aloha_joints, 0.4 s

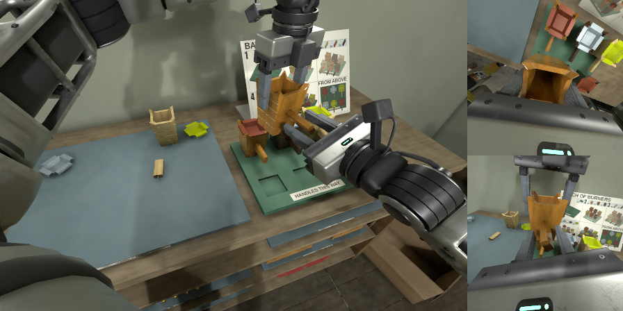R joints 44 28 -59 119 21 -35 13, 467 70 1094, 59 79 -14, 78 -53 32, 40. L joints 105 27 -93 79 -78 97 -71, 506 126 1116, 0 1 -100, 83 -55 0, 71. Torso joints 463. Base. Head 26 45. Camera 113 36 1339, 63 32 -71, 45 -90 0
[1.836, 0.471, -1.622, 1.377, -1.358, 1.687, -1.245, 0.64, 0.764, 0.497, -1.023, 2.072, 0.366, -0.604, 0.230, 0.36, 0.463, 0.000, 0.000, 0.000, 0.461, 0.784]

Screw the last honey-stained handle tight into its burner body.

[1.837, 0.471, -1.622, 1.377, -1.357, 1.688, -1.245, 0.56, 1.097, 0.244, -1.182, 2.037, 0.356, -1.446, 0.191, 0.36, 0.463, 0.000, 0.000, 0.000, 0.461, 0.784]
